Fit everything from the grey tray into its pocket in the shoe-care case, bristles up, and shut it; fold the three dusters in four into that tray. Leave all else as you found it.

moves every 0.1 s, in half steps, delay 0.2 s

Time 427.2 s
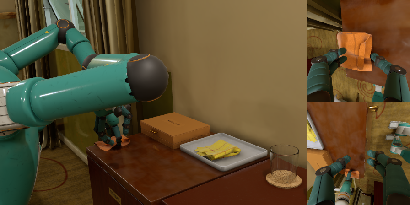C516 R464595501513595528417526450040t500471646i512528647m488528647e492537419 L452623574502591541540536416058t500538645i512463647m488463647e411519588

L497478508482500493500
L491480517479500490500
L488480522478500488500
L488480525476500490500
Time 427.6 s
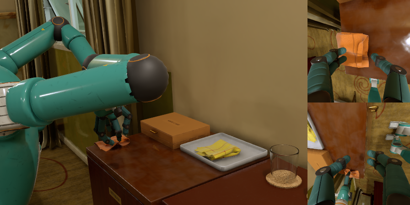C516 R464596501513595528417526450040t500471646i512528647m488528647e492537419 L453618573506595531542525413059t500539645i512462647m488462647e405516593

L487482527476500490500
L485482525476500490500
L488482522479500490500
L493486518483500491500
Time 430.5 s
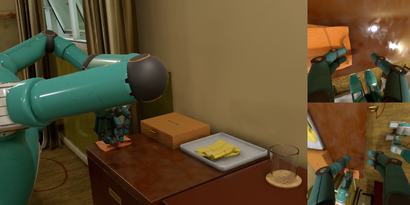C516 R464595501513595528417526450040t500471646i512528647m488528647e492537419 L456623565515595473541469414059t500539645i512462647m488462647e390529609

L507484487
L503476497
L491478514e486486503
L482488531
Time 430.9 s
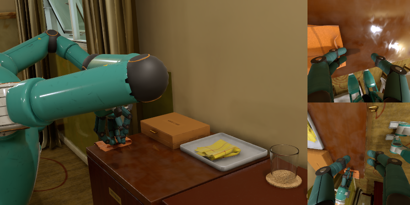C516 R464596501513595528417526450040t500471646i512528647m488528647e492537419 L458622560515595473541469414059t500539645i512462647m488462647e393529608

L477494542
L472500546
L478500541
L484500529
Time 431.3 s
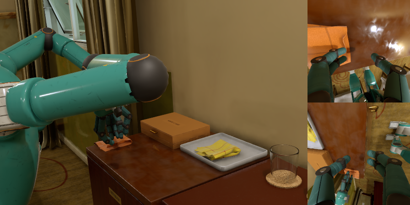C516 R464595501513595528417526450040t500471646i512528647m488528647e492537419 L456619565515595473541469414059t500539645i512462647m488462647e387527610

L493500515
hold
hold
hold
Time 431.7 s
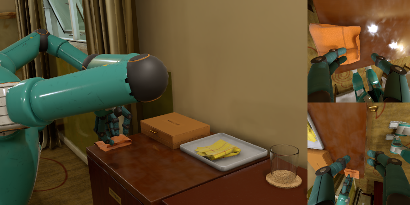C516 R464596501513595528417526450040t500471646i512528647m488528647e492537419 L451618572515595473541469414059t500539645i512462647m488462647e381528613

L500504500
L501510499
L503516497
L503520497
L501518496
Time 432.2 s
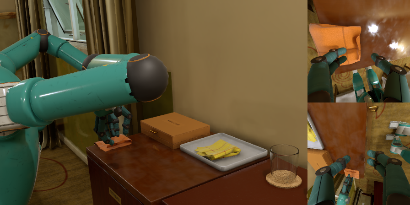C516 R464595501513595528417526450040t500471646i512528647m488528647e492537419 L451619573515595473541469414059t500539645i512462647m488462647e382528613

L500512497
L500506500
L500502500500498500500
hold
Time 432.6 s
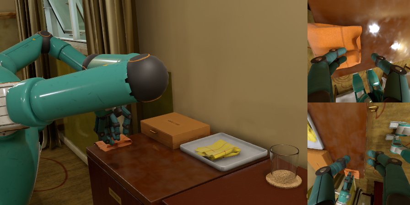C516 R464596501513595528417526450040t500471646i512528647m488528647e492537419 L452623572515595473542469414059t500539645i512462647m488462647e383530613

hold
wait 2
L501502501
L501504501
L500504500
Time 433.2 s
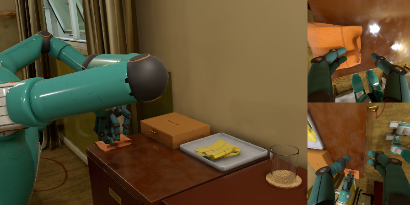C516 R464595501513595528417526450040t500471646i512528647m488528647e492537419 L452623572515595473542469415059t500539645i512462647m488462647e383530613

hold
L500502500
L500502500
L500504500
hold
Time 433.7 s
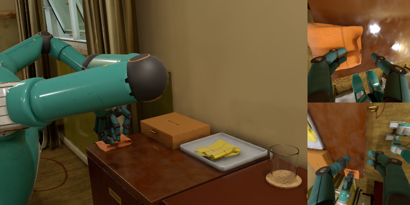C516 R464595501513595528417526450040t500471646i512528647m488528647e492537419 L452624572515595473542469415059t500539645i512462647m488462647e384530613

L500502500
L500502500
L500504500
hold
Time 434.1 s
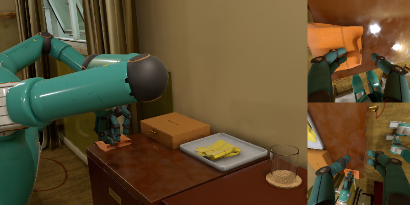C516 R464596501513595528417526450040t500471646i512528647m488528647e492537419 L452625572515595473542469415059t500539645i512462647m488462647e384531613

L500502500
L500502500
L500504500
hold
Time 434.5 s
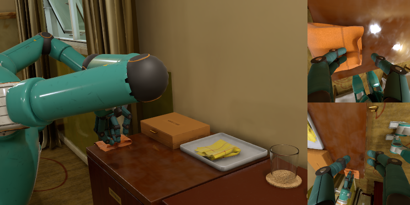C516 R464595501513595528417526450040t500471646i512528647m488528647e492537419 L452625572515595473542469415059t500539645i512462647m488462647e384531613

L500504500
hold
L500500500
Lm500499500
hold
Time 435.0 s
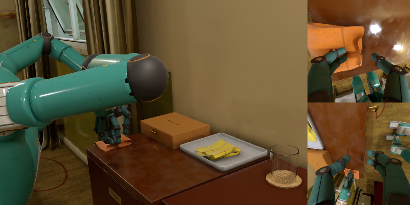C516 R464595501513595528417526450040t500471646i512528647m488528647e492537419 L452626572515595473542469415059t500539645i512462647m488463647e384531613

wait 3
L499500501
L497500503m500499500
L496500507
L496500510
L496500510500502500500
L496500510
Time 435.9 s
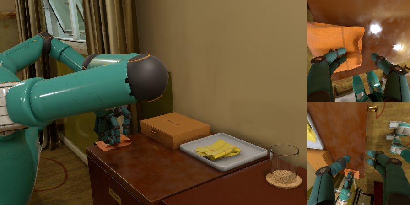C516 R464596501513595528417526450040t500471646i512528647m488528647e492537419 L452626572515595473542469415059t500539645i512462647m488462647e384531613

L497500508
L497500506
hold
hold
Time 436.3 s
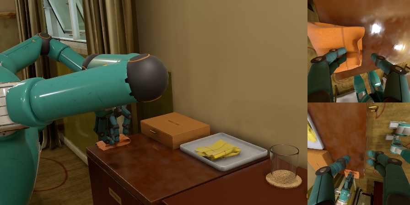C516 R464595501513595528417526450040t500471646i512528647m488528647e492537419 L451625575515595473542469414059t500539645i512462647m488462647e382532614

hold
L503500497
L504500493
L507500487
L507500485
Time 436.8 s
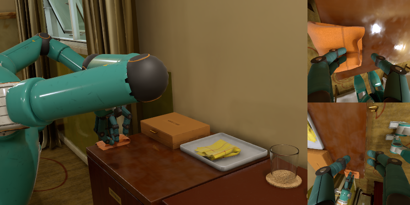C516 R464595501513595528417526450040t500471646i512528647m488528647e492537419 L450625575515595473542469414059t500539645i512462647m488462647e382532614

L507500485
L507498487m500501500
L507494490
L504492493
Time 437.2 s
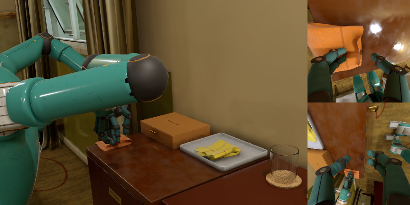C516 R464596501513595528417526450040t500471646i512528647m488528647e492537419 L452625572515595473542469414060t500539645i512462647m488461647e384531613

L504492490
L507494487
L512498483
L513500479
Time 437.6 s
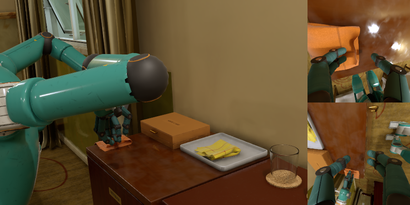C516 R464595501513595528417526450040t500471646i512528647m488528647e492537419 L453624570515595473542469414059t500539645i512462647m488462647e385531612

L512500478
L512502478
L512504480
L509504483
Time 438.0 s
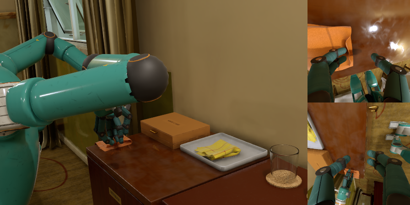C516 R464596501513595528417526450040t500471646i512528647m488528647e492537419 L456624566515595473542469414059t500539645i512462647m488462647e389531610

L507504487
L504502490
hold
L501500499
